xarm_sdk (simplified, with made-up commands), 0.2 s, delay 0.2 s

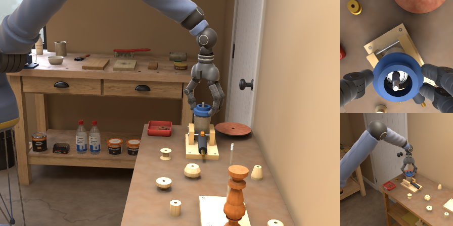R 487 -892 1019, 1 0 -100, 5 -100 0, 67, tips 0 -44 176, 15 45 178, -15 45 178. Base. Camera -795 -1697 1504, 76 57 -32, 61 -79 4
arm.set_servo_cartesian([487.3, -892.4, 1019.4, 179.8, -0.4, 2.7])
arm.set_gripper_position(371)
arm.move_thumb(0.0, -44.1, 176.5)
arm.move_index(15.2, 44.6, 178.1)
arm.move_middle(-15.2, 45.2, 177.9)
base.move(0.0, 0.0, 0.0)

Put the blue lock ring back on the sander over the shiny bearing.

arm.set_servo_cartesian([488.0, -890.5, 1013.5, 179.6, 0.0, 6.7])
arm.set_gripper_position(288)
arm.move_thumb(0.0, -27.2, 173.5)
arm.move_index(15.2, 30.2, 176.2)
arm.move_middle(-15.2, 31.6, 176.0)
base.move(0.1, 0.0, 0.0)
